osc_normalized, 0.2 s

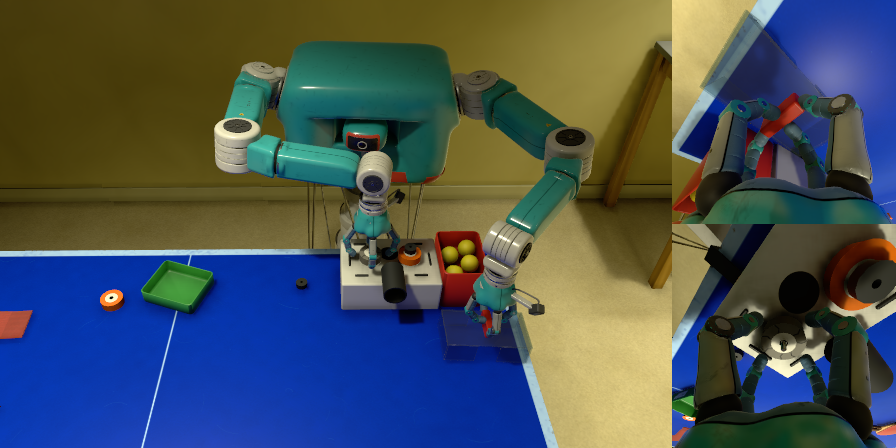R 425 21 872, 0 0 -100, 100 7 0, 62, tips 0 -38 123, 38 0 123, 0 38 123, -38 0 123. L 581 264 839, 1 0 -100, 100 6 1, 49, tips 0 29 122, 14 0 117, 0 -33 122, -9 0 114. Base. Camera 1377 7 1773, -75 -5 -65, -7 100 0

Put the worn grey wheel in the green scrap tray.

[0.001, -0.003, -0.020, 0.000, 0.000, 0.000, 0.46, 0.000, 0.059, -0.025, -0.106, 0.000, -0.037, 0.000, -0.101, -0.037, 0.100, 0.000, -0.037, 0.000, 0.000, 0.000, 0.000, 0.000, 0.000, 0.46, 0.000, 0.000, 0.000, 0.000, 0.000, 0.000, 0.000, 0.000, 0.006, 0.000, 0.000, 0.000, 0.000, 0.000, 0.000]
